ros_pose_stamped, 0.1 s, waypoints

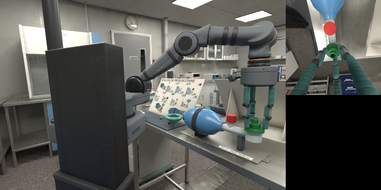R 185 -499 1006, 0 0 -100, 100 7 0, 46. Base. Camera -453 -357 1199, 90 41 -15, 41 -91 -4
pose: {position: {x: 0.1854, y: -0.4989, z: 1.0065}, orientation: {x: -0.680, y: -0.733, z: 0.001, w: 0.001}}
gripper: {position: 0.0461}
base: {forward: 0.0000, left: 0.0000, turn_left: 0.000}

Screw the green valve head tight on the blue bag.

pose: {position: {x: 0.1849, y: -0.4986, z: 1.0073}, orientation: {x: -0.390, y: -0.921, z: 0.002, w: 0.000}}
base: {forward: -0.0002, left: 0.0007, turn_left: -0.001}
